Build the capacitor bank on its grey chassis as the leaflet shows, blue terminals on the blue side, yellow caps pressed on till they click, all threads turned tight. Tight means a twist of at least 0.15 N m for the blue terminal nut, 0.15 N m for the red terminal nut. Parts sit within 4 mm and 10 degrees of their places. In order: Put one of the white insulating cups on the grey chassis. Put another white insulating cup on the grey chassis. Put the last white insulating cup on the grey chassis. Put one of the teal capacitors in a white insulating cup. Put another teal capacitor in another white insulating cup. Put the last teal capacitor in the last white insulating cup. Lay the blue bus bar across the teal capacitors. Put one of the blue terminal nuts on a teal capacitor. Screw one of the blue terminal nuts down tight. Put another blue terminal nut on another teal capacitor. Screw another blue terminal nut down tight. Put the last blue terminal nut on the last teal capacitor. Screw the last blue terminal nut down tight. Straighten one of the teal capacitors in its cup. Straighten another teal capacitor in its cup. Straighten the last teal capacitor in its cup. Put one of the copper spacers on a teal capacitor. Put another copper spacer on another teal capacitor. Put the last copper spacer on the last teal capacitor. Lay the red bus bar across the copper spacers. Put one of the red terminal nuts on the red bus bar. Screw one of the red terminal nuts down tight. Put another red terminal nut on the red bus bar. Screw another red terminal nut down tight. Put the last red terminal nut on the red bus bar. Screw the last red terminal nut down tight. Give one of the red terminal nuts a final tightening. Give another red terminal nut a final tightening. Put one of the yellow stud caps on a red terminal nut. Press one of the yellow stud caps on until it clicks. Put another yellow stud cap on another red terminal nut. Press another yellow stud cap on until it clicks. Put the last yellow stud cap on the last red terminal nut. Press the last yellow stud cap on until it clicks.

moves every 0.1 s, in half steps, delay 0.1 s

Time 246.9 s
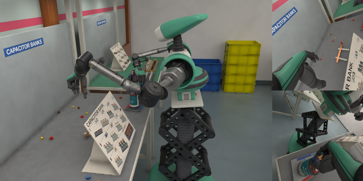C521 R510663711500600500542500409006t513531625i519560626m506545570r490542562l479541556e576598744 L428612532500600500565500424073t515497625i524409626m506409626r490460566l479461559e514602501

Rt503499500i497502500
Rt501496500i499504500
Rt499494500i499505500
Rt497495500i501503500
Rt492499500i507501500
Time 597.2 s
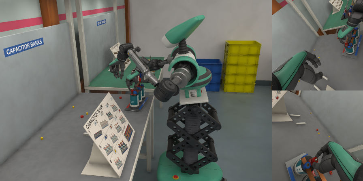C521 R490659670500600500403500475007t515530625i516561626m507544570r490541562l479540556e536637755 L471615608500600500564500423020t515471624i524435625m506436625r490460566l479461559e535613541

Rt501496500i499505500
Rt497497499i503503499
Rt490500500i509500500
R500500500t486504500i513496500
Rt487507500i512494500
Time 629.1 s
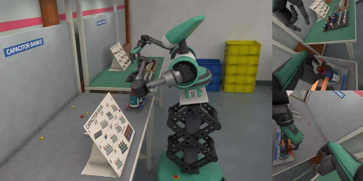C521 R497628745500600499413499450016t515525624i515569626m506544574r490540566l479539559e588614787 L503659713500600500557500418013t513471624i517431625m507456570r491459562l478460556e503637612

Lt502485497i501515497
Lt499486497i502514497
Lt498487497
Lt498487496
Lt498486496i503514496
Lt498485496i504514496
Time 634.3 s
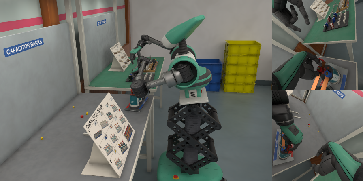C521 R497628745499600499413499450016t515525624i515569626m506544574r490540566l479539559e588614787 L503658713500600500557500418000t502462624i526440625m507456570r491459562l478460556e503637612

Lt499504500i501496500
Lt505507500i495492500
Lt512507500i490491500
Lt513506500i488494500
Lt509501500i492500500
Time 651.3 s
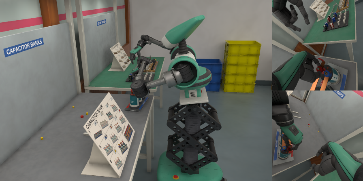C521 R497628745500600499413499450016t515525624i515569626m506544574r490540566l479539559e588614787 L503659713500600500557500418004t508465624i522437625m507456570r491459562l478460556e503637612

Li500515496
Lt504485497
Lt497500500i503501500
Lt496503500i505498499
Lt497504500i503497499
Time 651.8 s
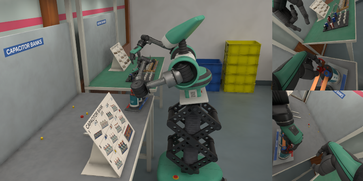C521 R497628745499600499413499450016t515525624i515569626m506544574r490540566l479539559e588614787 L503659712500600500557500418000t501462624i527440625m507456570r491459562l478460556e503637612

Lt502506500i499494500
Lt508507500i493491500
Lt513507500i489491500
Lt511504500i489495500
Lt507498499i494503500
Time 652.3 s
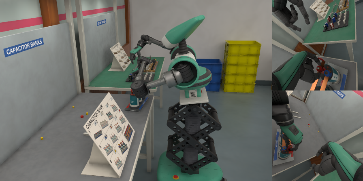C521 R497628745499600499413499450016t515525624i515569626m506544574r490540566l479539559e588614787 L503659712500600500557500418011t508470624i522432624m507456570r491459562l478460556e503637612

Lt503490498i498510499
Lt502485497i501514497
Lt499487497i502514496
Lt498488497
Lt498488496i503514496
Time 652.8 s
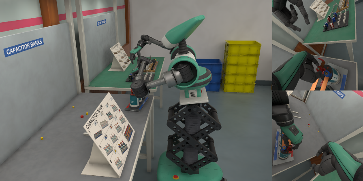C521 R497628745499600499413499450016t515525624i515569626m506544574r490540566l479539559e588614787 L503659713500600500557500418006t514466624i516435625m507456570r491459562l478460556e503637612

Lt498487496i504515496
Lt498486497i504515496
Lt498485497i503515496
Li502515496
Lt501485497i501515496
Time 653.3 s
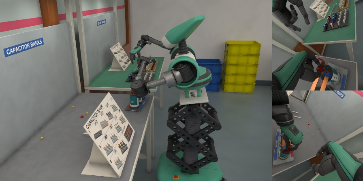C521 R497628745499600499413499450016t515525624i515569626m506544574r490540566l479539559e588614787 L503659713500600500557500418002t506463624i523438625m507456570r491459562l478460556e503637612

Lt503485498i499515496
Lt497499501i502502500
Lt497502500i504498499
Lt497503500i505497500
L500502500t500505500i501495500
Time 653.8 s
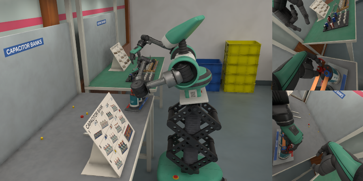C521 R497628745500600499413499450016t515525624i515569626m506544574r490540566l479539559e588614787 L503659712500600500557500418000t500463624i529440625m507456570r491459562l478460556e503637612

Lt505507500i495492500
Lt512508500i490491500
Lt513506499i488492500
Lt509501499i492500500
Lt504493499i497508499
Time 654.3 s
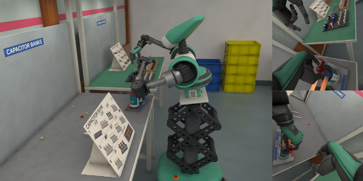C521 R497628745500600499413499450016t515525624i515569626m506544574r490540566l479539559e588614787 L503659713500600500557500418013t514471624i516431625m507456570r491459562l478460556e503637612

Lt502486497i500514497
Lt501485497i501515497
Lt498488497i502514497
Lt498488497i504514496
Lt498487496
Lt498486496i504515495
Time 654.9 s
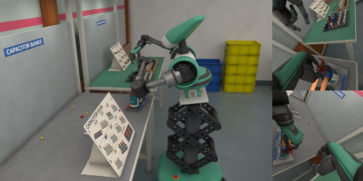C521 R497628745499600499413499450016t515525624i515569626m506544574r490540566l479539559e588614787 L503659713500600500557500418006t513466624i516435625m507456570r491459562l478460556e503637612

Lt498485497i503515496
Lt499485497i503515496
Lt500484497i501515496
Li500515495
Lt504485497
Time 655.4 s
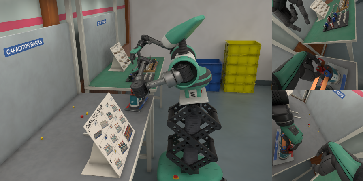C521 R497628745499600499413499450016t515525624i515569626m506544574r490540566l479539559e588614787 L503659712500600500557500418001t505463624i524439625m507456570r491459562l478460556e503637612

Lt497501500i503500500
Lt496503500i504497500
Lt498505500i503496500
Lt503507500i498493500
Lt509508500i492491500
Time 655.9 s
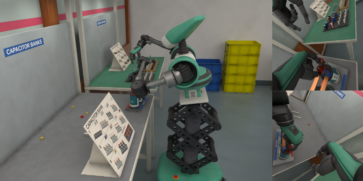C521 R497628745500600499413499450016t515525624i515569626m506544574r490540566l479539559e588614787 L503659712500600500557500418001t500464624i529440625m507456570r491459562l478460556e503637612

Lt513507500i488491500
Lt511503500i490496500
Lt506496499i495505499
Lt503488498i500512498
Lt502484497i502515497
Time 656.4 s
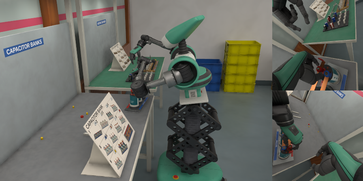C521 R497628745500600499413499450016t515525624i515569626m506544574r490540566l479539559e588614787 L503659713500600500557500418011t514470624i516433624m507456570r491459562l478460556e503637612

Lt498487497i502514497
hold
Lt498487496i503514496
Lt498487496
Lt498486496i504515495
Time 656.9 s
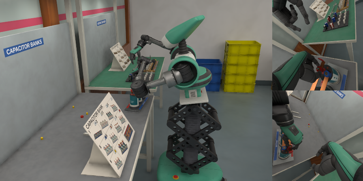C521 R497628745499600499413499450016t515525624i515569626m506544574r490540566l479539559e588614787 L503659713500600500557500418006t513466624i517435625m507456570r491459562l478460556e503637612

Lt498485497
Lt500484497i503516495
Lt502485498i501515496
Lt504485497i500515496
Lt497499500i502501500
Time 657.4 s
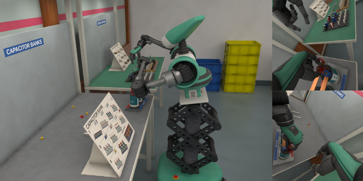C521 R497628745499600499413499450016t515525624i515569626m506544574r490540566l479539559e588614787 L503659712500600500557500418000t504462624i525439625m507456570r491459562l478460556e503637612

Lt496503500i504498500
Li503497500
Lt501505500i500494500
Lt507507500i494492500
Lt512508500i489491500
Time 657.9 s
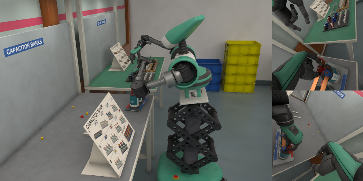C521 R497628745500600499413499450016t515525624i515569626m506544574r490540566l479539559e588614787 L503659712500600500557500418002t500464624i528440625m507456570r491459562l478460556e503637612

Lt512506500i489493500
Lt508499500i493501500
Lt504491499i498509499
Lt502485497i501514497
Lt499486496i502515496
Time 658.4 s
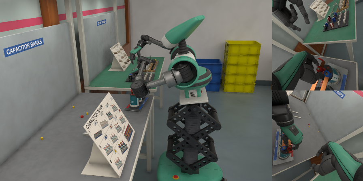C521 R497628745500600499413499450016t515525624i515569626m506544574r490540566l479539559e588614787 L503659713500600500557500418009t515468624i516434625m507456570r491459562l478460556e503637612

Lt498488496
Lt498488496i503514496
Lt498487496i504514496
Lt498486497i504515496
Lt499485497i503515496
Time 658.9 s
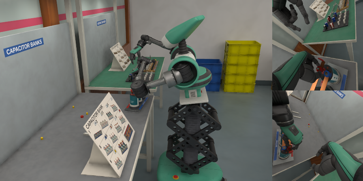C521 R497628745500600499413499450016t515525624i515569626m506544574r490540566l479539559e588614787 L503659713500600500557500418006t511466624i518435625m507456570r491459562l478460556e503637612

Lt500485497i502515496
Lt502484497i501515496
Lt503485497
Lt498498500i503502500
Lt497501500i504499499
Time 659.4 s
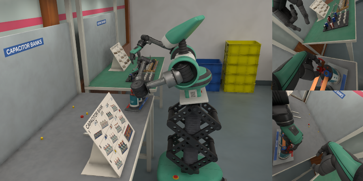C521 R497628745499600499413499450016t515525624i515569626m506544574r490540566l479539559e588614787 L503659712500600500557500418000t503462624i525440625m507456570r491459562l478460556e503637612

Lt496502500i505498499
Lt498504500i501496500
Lt504506500i496493500
Lt511508500i491492500
Lt513506500i488492500
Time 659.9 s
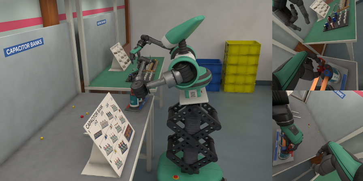C521 R497628745500600499413499450016t515525624i515569626m506544574r490540566l479539559e588614787 L503659712500600500557500418004t501466624i527438625m507456570r491459562l478460556e503637611

Lt510502500i491498500
Lt505494499i496506499
Lt503487497i500513498
Lt502485496i502515497
Lt498488497
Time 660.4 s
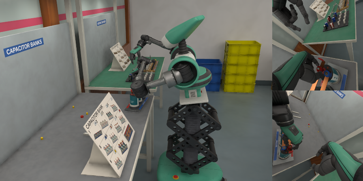C521 R497628745500600499413499450016t515525624i515569626m506544574r490540566l479539559e588614787 L503659713500600500557500418007t515467624i516434625m507456570r491459562l478460556e503637612

Lt498488497i503514496
Lt498487497i503514496
Lt498486496i503514495
Lt498485496i503515495
Li503515496
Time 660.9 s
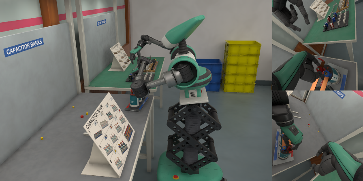C521 R497628745499600499413499450016t515525624i515569626m506544574r490540566l479539559e588614787 L503659713500600500557500418005t511466624i519435625m507456570r491459562l478460556e503637612

Lt500484497i502515496
Lt501484497i501515496
hold
Lt496499500i503500500
Lt494502500i504496500
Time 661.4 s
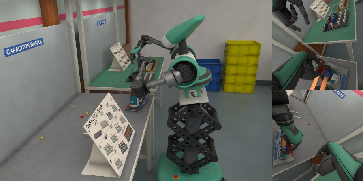C521 R497628745499600499413499450016t515525624i515569626m506544574r490540566l479539559e588614787 L503659712500600500557500418000t504462624i527442625m507456570r491459562l478460556e503637612

Lt495503500i503495500
Lt501505500i499493501
Lt508507500i493490501
Lt513507500i489490501
Lt512504499i490494500
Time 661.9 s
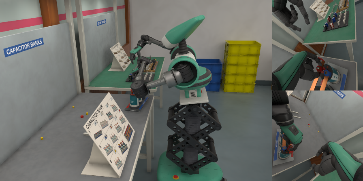C521 R497628745499600499413499450016t515525624i515569626m506544574r490540566l479539559e588614787 L503659712500600500557500418005t503467624i526438625m507456570r491459562l478460556e503637612

Lt508498499i494502499
Lt503490498i498510498
Lt502485497i501514497
Lt498487497i502514497
hold
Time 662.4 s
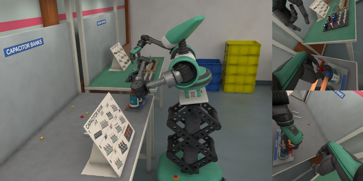C521 R497628745500600499413499450016t515525624i515569626m506544574r490540566l479539559e588614787 L503659713500600500557500418006t514466624i515435625m507456570r491459562l478460556e503637612

Lt498488496i503514496
Lt498487496i504514496
Lt498486497i504515496
Lt498485497i503515496
Lt499484497i503515496
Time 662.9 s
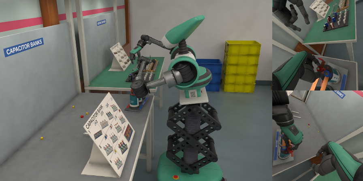C521 R497628745500600499413499450016t515525624i515569626m506544574r490540566l479539559e588614787 L503659712500600500557500418005t510466624i520436625m507456570r491459562l478460556e503637612

Lt500484497i502515496
Li500515495
L500502500t503488498i498511497
Lt500495499i501502499
Lt494500499i504496500
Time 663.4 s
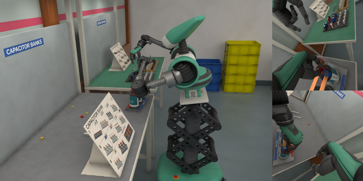C521 R497628745499600499413499450016t515525624i515569626m506544574r490540566l479539559e588614787 L503658712500600500557500418000t506462625i525444624m507456570r491459562l478460556e503637612

Lt493502499i505494501
Lt498504499i501492501
Lt506508500i495489501
Lt512508500i490489501
Lt512506500i489491501
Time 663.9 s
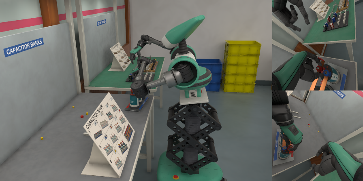C521 R497628745499600499413499450016t515525624i515569626m506544574r490540566l479539559e588614787 L503659712500600500557500417007t505468624i525438624m507456570r491459562l478460556e503637612

Lt499499500i500501500m500500501
Lt502502500i497501500m500501504r500500502l500500502
Lt504503500r500501503
Lt505505500i496498501
Lt502503500i498498500r499500502l500500501
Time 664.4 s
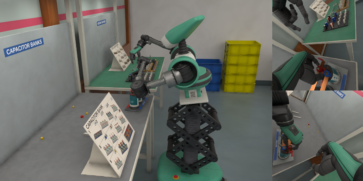C521 R497628745500600499413499450016t515525624i515569626m506544574r490540566l479539559e588614787 L503659712500600500557500418014t514473624i516432625m507457573r491460565l478460558e503637612

Li499499500l501501501
Lr500500501
L500498500m499500501
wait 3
L502474499t500503500i500497500
L499450498
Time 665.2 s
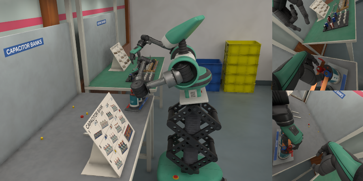C521 R497628745500600499413499450016t515525624i515569626m506544574r490540566l479539559e588614787 L503657712500600500557500418018t515476624i515430625m506457575r490460566l479461559e503636612

L488440489500496500500
L469448477500492500500
L443464457500488500500
L421482444500484500500
L412502436500482500500e497496439
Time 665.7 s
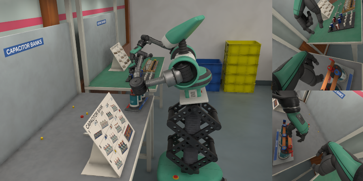C521 R497628745499600499413499450016t515525624i515569626m506544574r490540566l479539559e588614787 L495646707500600500562500421021t515478624i515428625m506457575r490460566l479461559e501632610

L411512435500480500500
L411518435498480501500
L411522435498478501500
L410524438501478502500
L412528436500478500500
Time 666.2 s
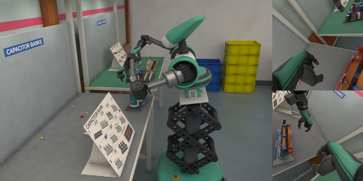C521 R497628745499600499413499450016t515525624i515569626m506544574r490540566l479539559e588614787 L472650690500600500575500434021t515478624i515428625m506457575r490460566l479461559e502632596

L412530436500478500500
L412530436498476501500
L412532436500476503500
L413532438500476500500e506498476
L413532438500476500500
